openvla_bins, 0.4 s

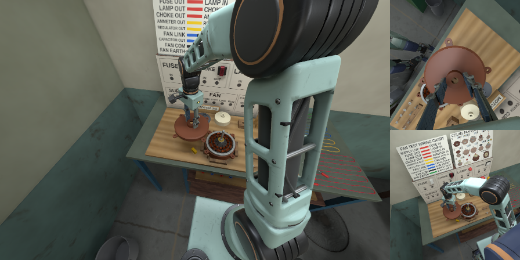R -17 -45 666, 0 62 78, -65 -59 47, 49. Base. Camera 722, 0 -63 -78

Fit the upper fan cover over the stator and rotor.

200 128 109 127 129 129 72 128 128 128
